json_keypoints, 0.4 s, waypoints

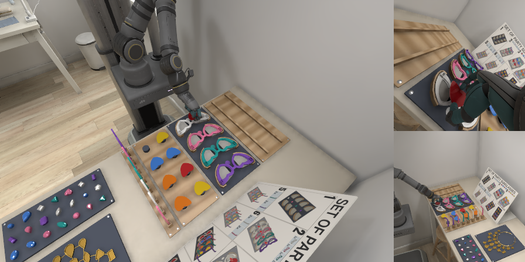R 407 101 858, 0 0 -100, 100 9 0, 22, tips 14 15 91, 14 62 92, 5 38 53. Base. Camera 830 -128 1434, -50 29 -82, 52 85 -2
{"arm": {"points": [407.2, 101.9, 978.2, 386.4, 99.6, 858.2, 428.2, 103.2, 858.2], "thumb": [13.7, 15.2, 91.0], "index": [14.0, 61.7, 91.8], "middle": [5.1, 37.8, 53.0]}, "base": [0.0, 0.0, 0.000]}

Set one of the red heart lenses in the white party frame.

{"arm": {"points": [406.3, 120.4, 970.7, 393.0, 118.6, 850.7, 419.8, 121.2, 850.7], "thumb": [14.3, 19.6, 89.7], "index": [14.7, 56.4, 90.3], "middle": [5.2, 37.8, 52.9]}, "base": [-0.1, 0.2, 0.000]}
